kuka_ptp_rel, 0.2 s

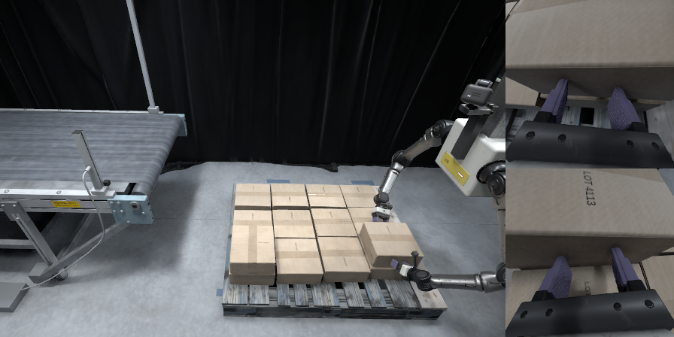R joints 8 33 -62 91 92 -21 78, 308 -40 316, 19 85 -50, 94 -1 34, 60. L joints -6 44 -35 85 115 -45 50, 310 240 316, 18 -85 -50, -94 0 -33, 60. Torso joints 25. Base. Camera 1116 1144 1621, 0 -80 -60, -100 -1 2

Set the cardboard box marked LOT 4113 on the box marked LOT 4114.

R: PTP_REL {A1 0.33, A2 -0.60, A3 -0.39, A4 -0.27, A5 -1.00, A6 0.23, A7 1.03}
L: PTP_REL {A1 0.20, A2 -0.31, A3 -0.47, A4 0.41, A5 -0.65, A6 0.61, A7 0.71}
